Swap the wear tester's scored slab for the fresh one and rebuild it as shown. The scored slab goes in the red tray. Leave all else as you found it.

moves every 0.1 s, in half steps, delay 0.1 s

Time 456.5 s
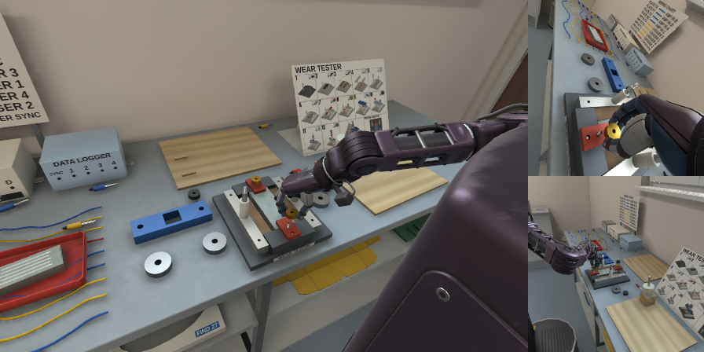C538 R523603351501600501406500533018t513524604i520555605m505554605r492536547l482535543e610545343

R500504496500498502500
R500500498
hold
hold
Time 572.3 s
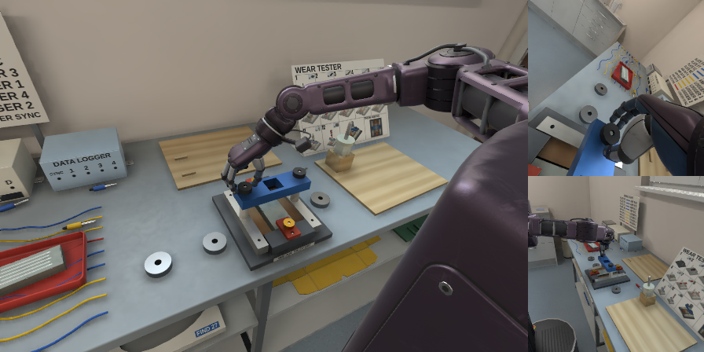C538 R496592359501600500405500469039t508513604i521565606m503563605r491535547l482535543e579528355

R513468509500514500500t502493500r500500503l501499505
R529468524500528500500t501499500r500500502
R553474547502534500500l500499503e558470491
R572480566500534500500r500500502e563484489
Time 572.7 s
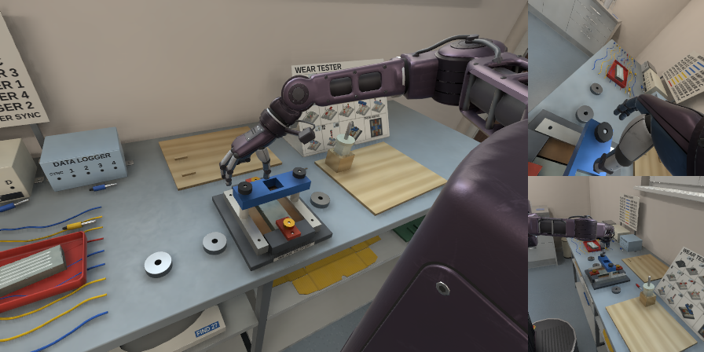C538 R499587361500600500403500477070t512497604i520580605m505580605r492534552l482533548e583524355

R584486580500534500500l500500501e569488484
R589490583500536500500r500500502
R587494581500538498500
R587492581500540498500
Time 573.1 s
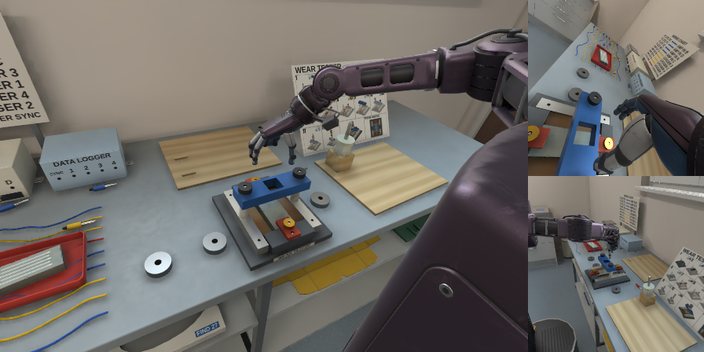C538 R514584375500600500400500500070t512498604i520581605m505580605r492534554l482533550e595521352

R586492579502540498500
R587492581502542500500
R587492581502540500500e531496486
R587492581500540500500
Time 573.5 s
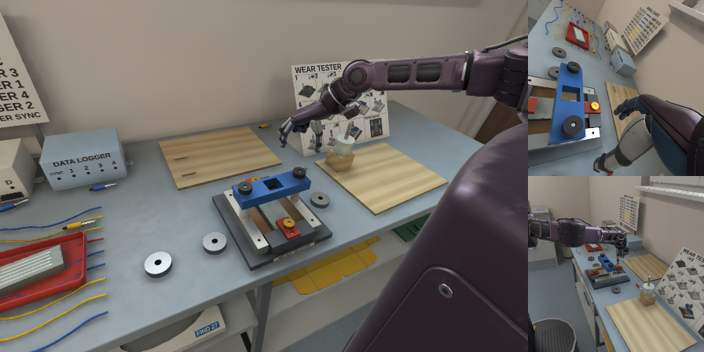C538 R531583391500600500404500527070t512498604i520581605m505580605r492534555l482533550e605522349

R587490581502540500500
R587492581502540498500
R587492581502540498500
R584494580500540498500e494500502
